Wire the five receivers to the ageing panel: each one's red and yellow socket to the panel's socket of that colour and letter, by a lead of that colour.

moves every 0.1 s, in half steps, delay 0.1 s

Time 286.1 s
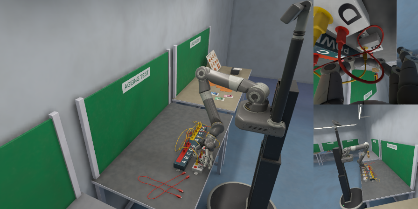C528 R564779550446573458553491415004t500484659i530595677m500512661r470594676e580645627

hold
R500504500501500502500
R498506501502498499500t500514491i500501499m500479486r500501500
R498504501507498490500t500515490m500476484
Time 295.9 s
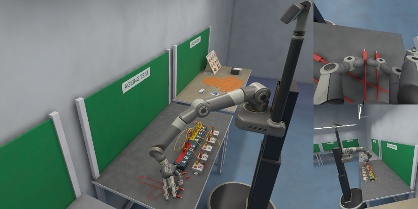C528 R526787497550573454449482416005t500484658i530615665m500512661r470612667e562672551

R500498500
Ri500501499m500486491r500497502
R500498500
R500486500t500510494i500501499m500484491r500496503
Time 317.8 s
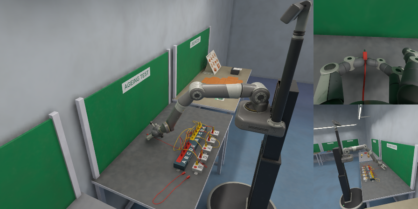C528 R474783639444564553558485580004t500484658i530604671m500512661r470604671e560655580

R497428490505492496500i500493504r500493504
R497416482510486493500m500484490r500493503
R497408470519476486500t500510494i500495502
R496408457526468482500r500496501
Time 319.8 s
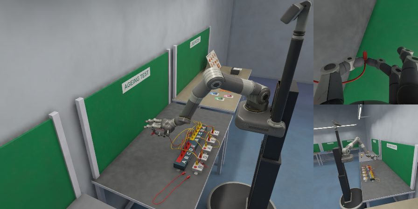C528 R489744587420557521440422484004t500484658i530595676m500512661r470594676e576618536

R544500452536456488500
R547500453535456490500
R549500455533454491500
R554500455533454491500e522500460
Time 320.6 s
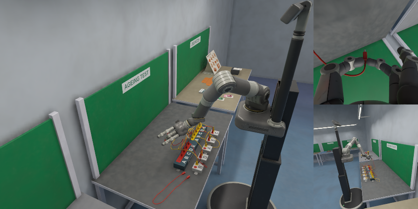C528 R512744566423563496468456416004t500484658i530595676m500512661r470594676e586617519

R567500458527454492500e526500468
R571500457526454495500e525504466
R573500458524452495500e525504470
R576500461520454496500e521502473
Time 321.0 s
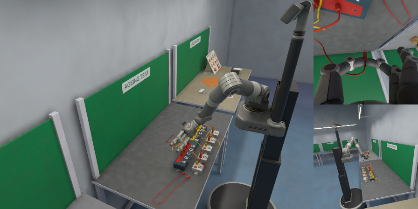C528 R528744557429569483500476403004t500484658i530595676m500512661r470594676e592617512

R581508462517454495500e518510474
R583518462517454495500
R581540464516456497500
R580560467512458499500
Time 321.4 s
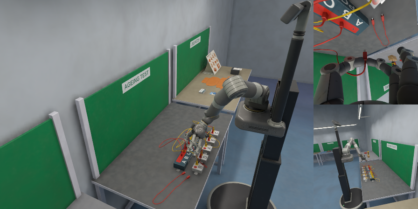C528 R547748548439574470533489406004t500484658i530595676m500512661r470594676e595622506

R571580473508464498500e469588486
R554594478504472499500e464604492
R535594486504482499500e469598501
R519582494502492499500e474578505
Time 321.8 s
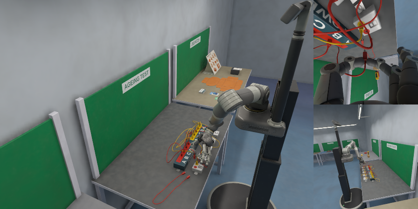C528 R559767543447576461553493415004t500484658i530595676m500512661r470594676e588642504

R508560500499496498500e483558505
R504538501
R502520499
R500508500
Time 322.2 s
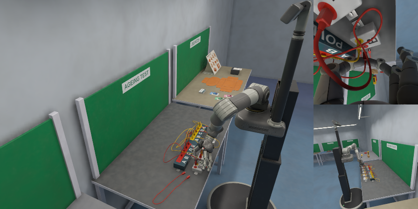C528 R560777543449576460554492416004t500484658i530595676m500512661r470594676e585651505

hold
hold
hold
R500502500502500501500
R500506500503498503500
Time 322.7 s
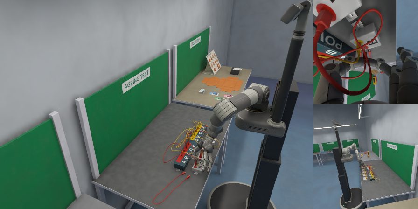C528 R560777543449576460554493416004t500484658i530595676m500512661r470594676e586652505

R500508500
R500506500
R500506500
R500506500
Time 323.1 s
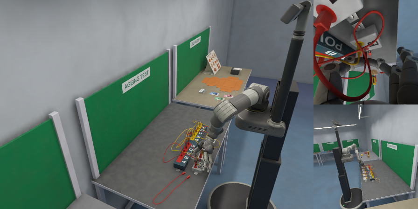C528 R560779543448576461555494417004t500484658i530595676m500512661r470594676e585653505

hold
R500504500
hold
hold
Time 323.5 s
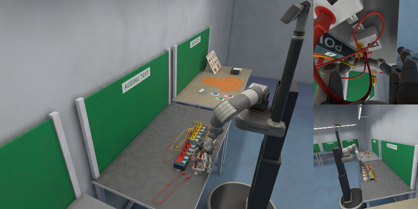C528 R560780543448576461555494417004t500484658i530595676m500512661r470594676e585654505

hold
R500504500t500514491m500479486r500501500
R498506501501498498500t500515490m500477484
R498504501507496490500t500516490m500476484
R498502499513498480500r500499500
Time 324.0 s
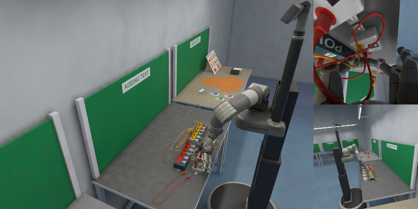C528 R560780543451578462556494417004t500484659i530595676m500512660r470596676e587653503

R499500496516498475500
R499500496518498474500
R499502498518498474500
R499502496518500474500e540482472
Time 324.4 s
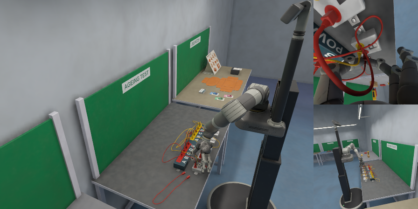C528 R560780543467590471556494417004t500484659i530595676m500512660r470594676e596647496

R499502496518500474500
R497502497518498474500
R498502499518498474500
R498502499516498477500
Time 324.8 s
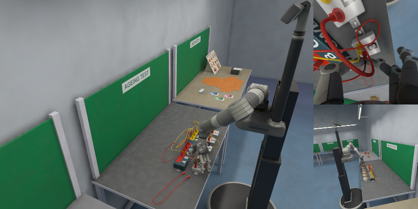C528 R560781543485597483556494417004t500484659i530595676m500512660r470594676e601643492

R499502498510500485500
R500502500505500494500
hold
hold
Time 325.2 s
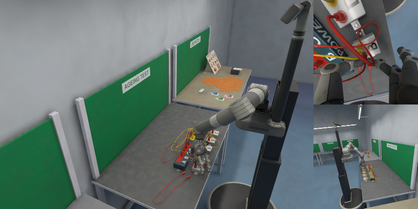C528 R560781543491599488556495417004t500484659i530595676m500512660r470594676e602642492

R502504499t500518488m500473481
R502508499t500521485m500468476
R502510499t500522485m500468475
R502512499
R502514499
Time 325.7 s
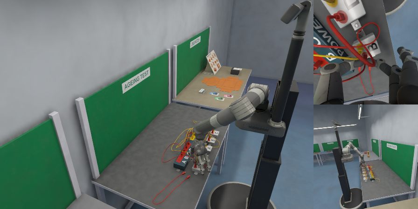C528 R560781543491599488556495417004t500484659i530595676m500512660r470594676e602643492

R502512499
R502512499
R502514499
hold
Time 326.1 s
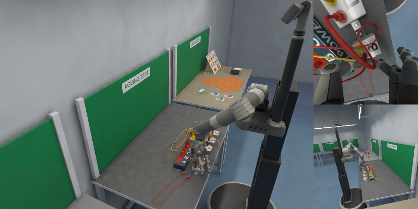C528 R559782543491599488556495417004t500484659i530595676m500512660r470594676e602643492

hold
R502510499
R502508499t500517489m500474482
R502504499t500506497m500490495
R502502499t500499500m500501500
R502500499t500498500m500502500
R502494501t500496500m500504500e502500499
R502480501t500495500m500505500e508488498
